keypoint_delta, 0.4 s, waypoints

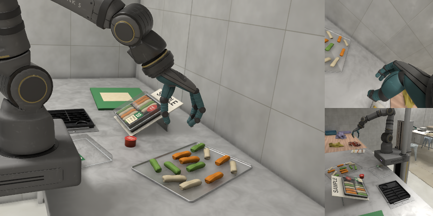R 55 237 675, 2 100 0, 99 -2 13, 36, tips 13 15 105, 18 64 106, 3 64 105. Base. Camera 510, 3 30 95, 100 -9 0

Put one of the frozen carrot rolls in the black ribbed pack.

R548567583512501516499499481t500504500i500497500m500497500 B501499499
